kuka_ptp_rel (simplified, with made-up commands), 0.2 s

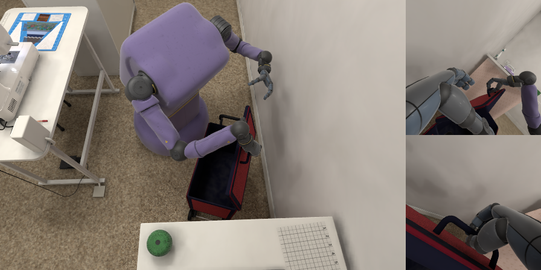R joints 83 10 -41 94 35 -102 26, 685 -68 651, -17 -8 -98, 91 37 -18, 0, tips 17 33 105, 26 46 105, 7 46 105. L joints 17 40 11 136 89 -50 54, 525 195 715, -3 -99 -15, -99 1 11, 83, tips 17 11 104, 26 -92 107, 7 -92 107. Torso joints 10. Camera 823 -517 1635, -32 33 -89, 73 68 0

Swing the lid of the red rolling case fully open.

R: PTP_REL {A1 8.57, A2 -3.18, A3 -6.03, A4 -15.21, A5 5.72, A6 2.69, A7 -0.77}
